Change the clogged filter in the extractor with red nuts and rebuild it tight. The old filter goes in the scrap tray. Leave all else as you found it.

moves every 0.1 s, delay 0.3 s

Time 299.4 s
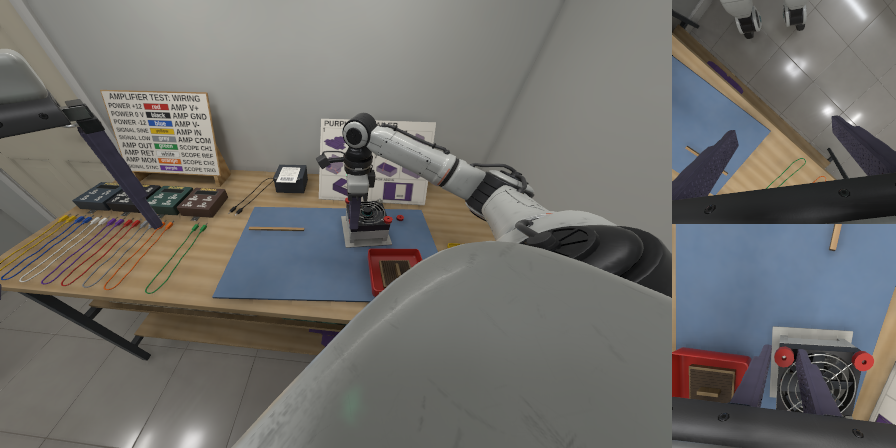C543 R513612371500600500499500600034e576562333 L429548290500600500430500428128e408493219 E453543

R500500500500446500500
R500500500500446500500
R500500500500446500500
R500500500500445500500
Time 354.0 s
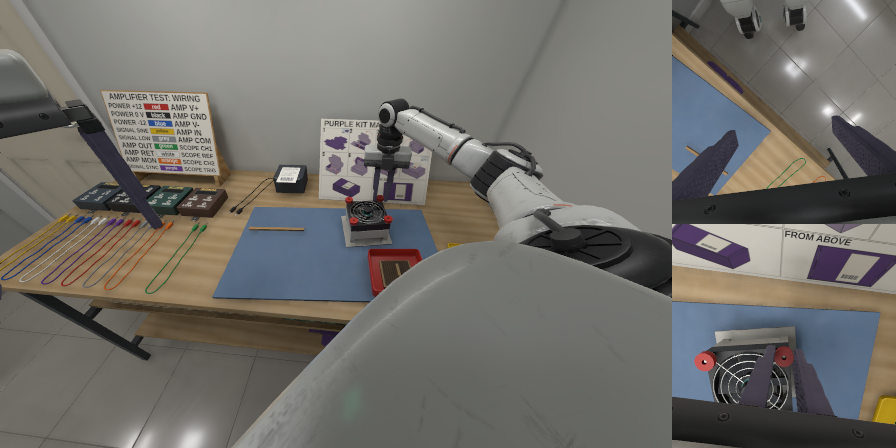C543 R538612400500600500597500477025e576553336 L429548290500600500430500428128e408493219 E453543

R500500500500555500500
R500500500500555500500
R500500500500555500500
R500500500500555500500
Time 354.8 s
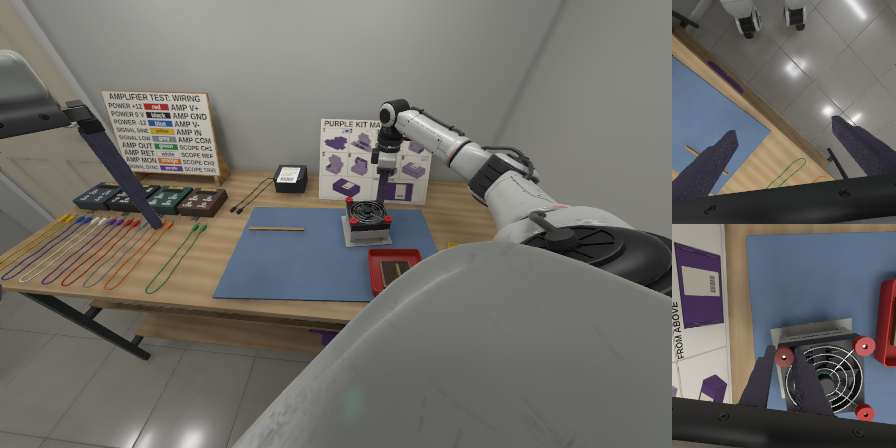C543 R538612400500600500469500405025e576555336 L429548290500600500430500428128e408493219 E453543

R500500500500555500500
R500500500500555500500e500501500
R500500500500555500500
R500500500500555500500
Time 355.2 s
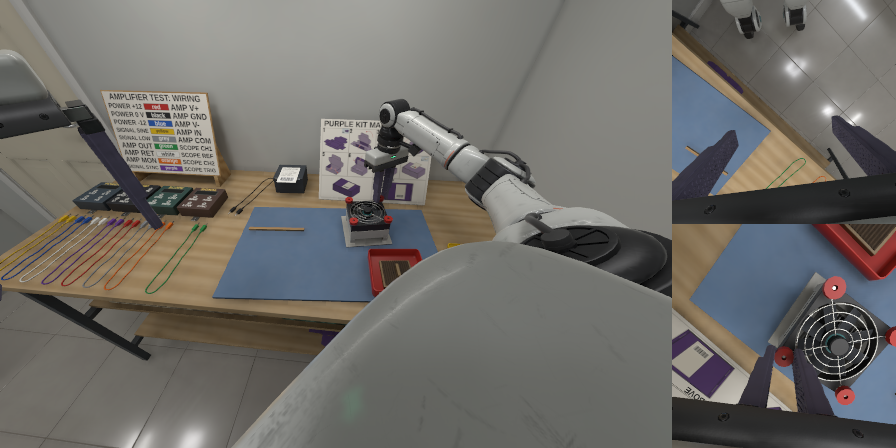C543 R538612400500600500409500459025e575557336 L429548290500600500430500428128e408493219 E453543

R500500500500555500500
R500500500500555500500
R500500500500555500500
R500500500500554500500
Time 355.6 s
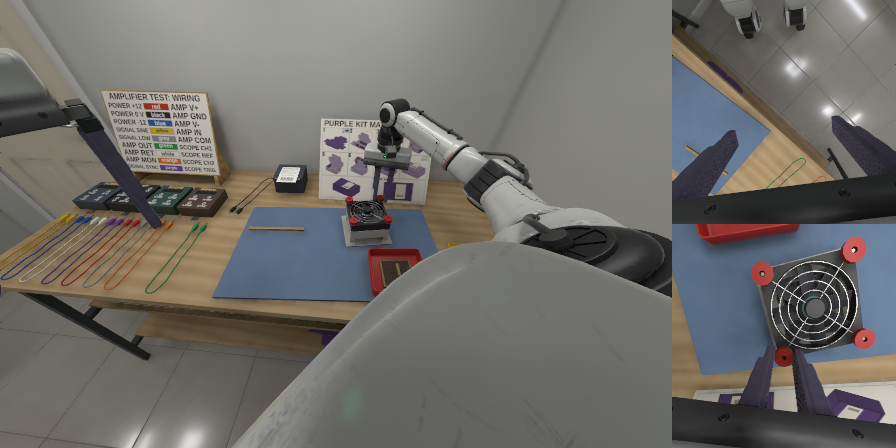C543 R538612400500600500409500540025e574558335 L429548290500600500430500428128e408492219 E453543

R500500500500554500500
R500500500500555500500
R500500500500553500500e497503500
R500500500500544500500
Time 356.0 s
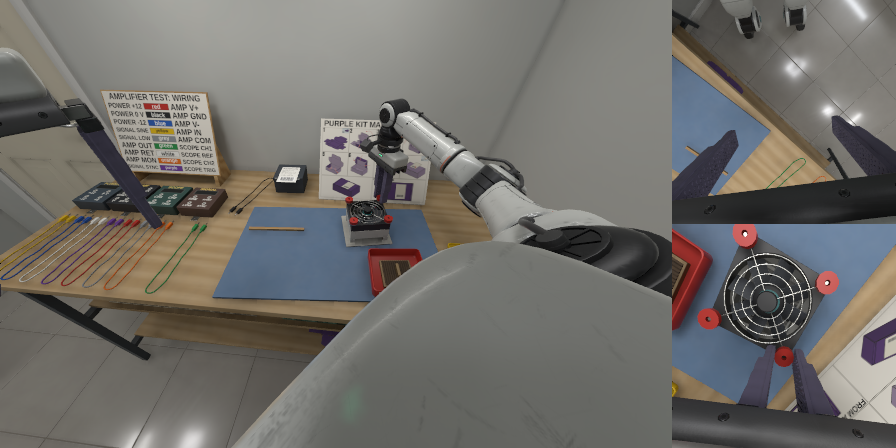C543 R538612400500600500478500598025e572561335 L429548290500600500430500428128e408492219 E453543

R500500500500532500500
R500500500500517500500
hold
hold
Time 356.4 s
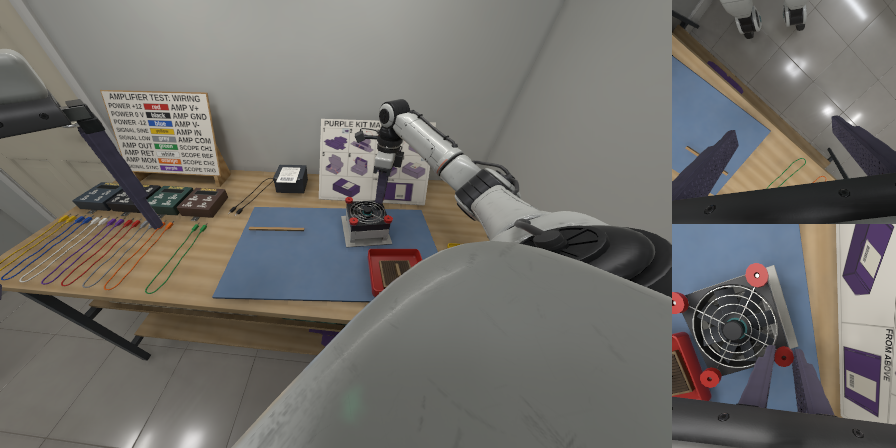C543 R538612400500600500543500590025e571563335 L429548290500600500430500428128e408493219 E453543

R500500500500500500510
hold
hold
hold
R500500500500498500500
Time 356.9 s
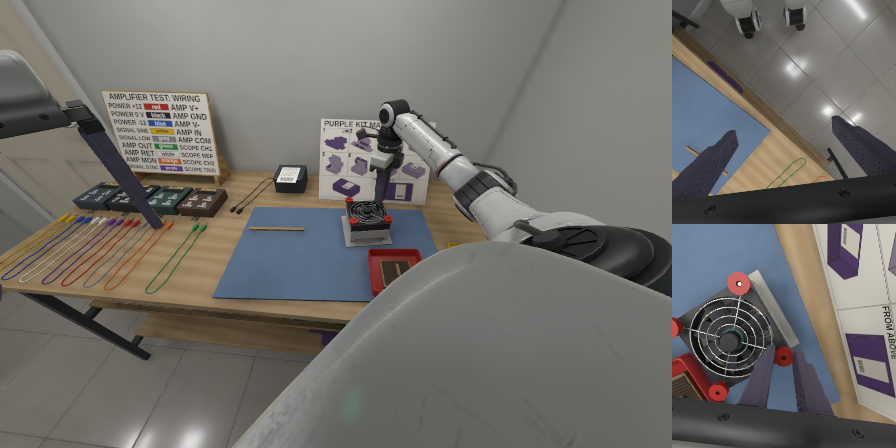C543 R538612400500600500556500583025e571564335 L429548290500600500430500428128e408493219 E453543

R500500500500488500500
R500500500500475500500
R500499500500461500500
R500499500500451500500
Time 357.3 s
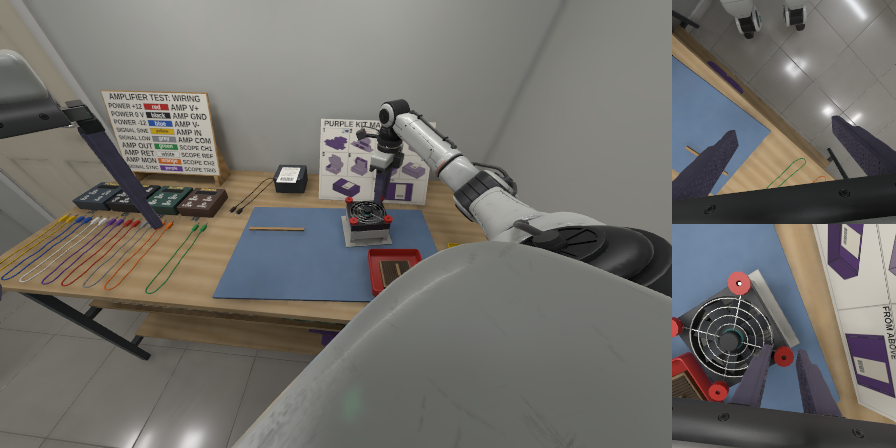C543 R538612400500600500553500585035e571563335 L429548290500600500430500428128e408493219 E453543

R500500500500447500500
R500501500500445500500
R500500500500445500500
R500499500500445500500
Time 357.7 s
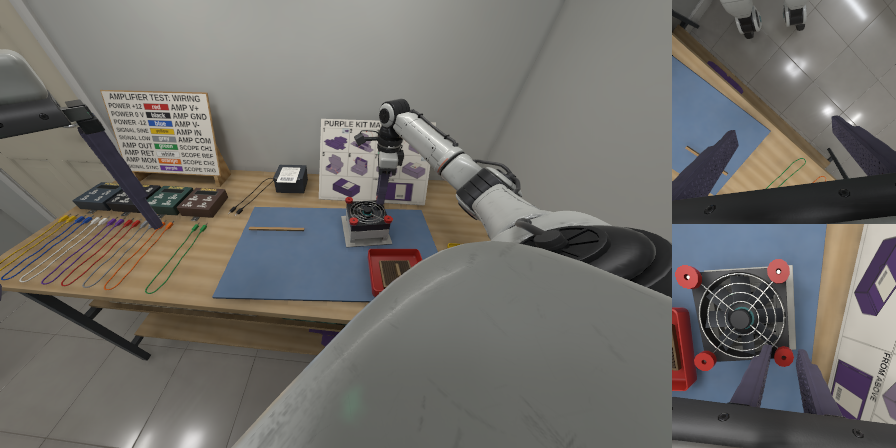C543 R538612400500600500503500600035e572562335 L429548290500600500430500428128e408493219 E453543

R500500500500445500500
R500500500500446500500
R500500500500446500500
R500500500500445499500
